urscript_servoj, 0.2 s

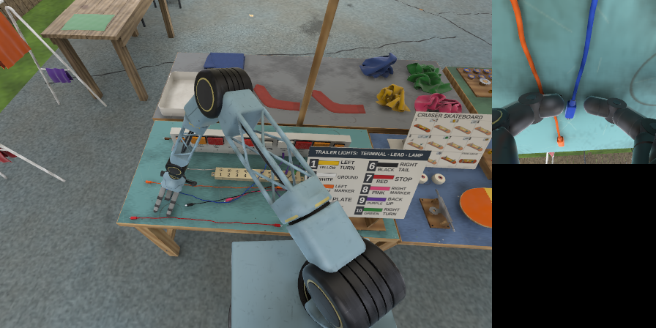R joints -28 73 21 91 -44 5 -91, 558 559 856, 4 35 -94, -97 22 4, 22, tips 0 -24 157, 30 124 157, 0 22 160, -30 125 157. Torso joints 770. Base. Head -2 57. Camera 10 201 1909, 55 -2 -83, -3 -100 0
servoj([-0.4933, 1.2728, 0.3587, 1.5906, -0.7715, 0.0934, -1.5883])
rq_move(218)
set_thumb([0.000, -0.024, 0.157])
set_index([0.030, 0.124, 0.157])
set_middle([0.000, 0.022, 0.160])
set_ring([-0.030, 0.125, 0.157])
set_torso([0.770])
set_base([0.000, 0.000, 0.0000])
set_head([-0.0275, 0.9879])

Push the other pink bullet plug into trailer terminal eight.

servoj([-0.4922, 1.2786, 0.3619, 1.5851, -0.7728, 0.0951, -1.5901])
rq_move(216)
set_thumb([0.000, -0.024, 0.158])
set_index([0.030, 0.122, 0.159])
set_middle([0.000, 0.022, 0.161])
set_head([-0.0289, 0.9874])
